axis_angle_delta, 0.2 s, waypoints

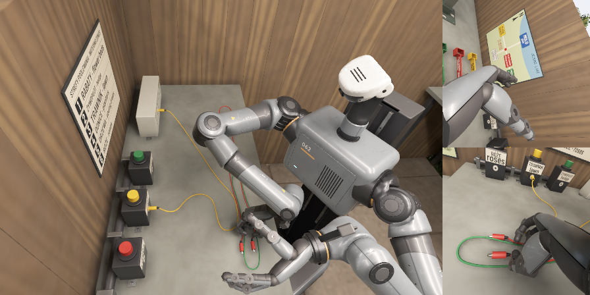R 355 -22 21, 24 24 -94, 58 -82 -7, 6, tips 17 30 108, 25 63 109, 6 44 75, -13 40 67. L 547 96 414, 52 -85 8, -80 -46 39, 96, tips 17 13 122, 29 -106 123, 6 -107 125, -18 -107 121. Base. Camera 727 226 931, -43 -52 -73, -81 58 6

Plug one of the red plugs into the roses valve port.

right position: -0.1 0.4 -0.2; rotation: 0.00 0.01 1.00 1.5; gripper: 0.6; thumb: 0.0 0.0 0.0; index: 0.0 0.1 0.1; middle: 0.0 0.0 0.0; ring: 0.0 0.0 0.0
left position: 0.0 0.0 0.0
base: 0.0 0.0 0.0
